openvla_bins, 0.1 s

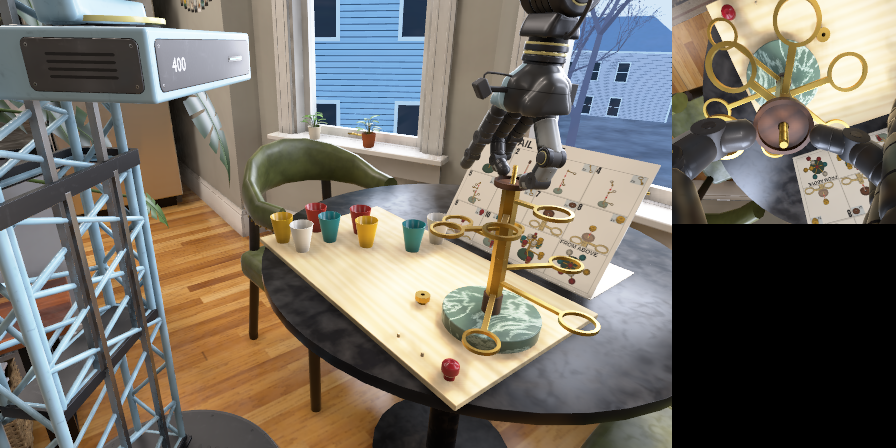R 287 -72 697, -8 92 39, -18 -40 90, 46, tips 0 -36 158, 30 106 172, 0 33 161, -30 100 174. Base. Camera 513, -1 -91 -41

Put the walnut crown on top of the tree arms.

128 128 128 128 128 128 77 128 127 129 128 128 128 128 129 128 128 128 128 128 128 128
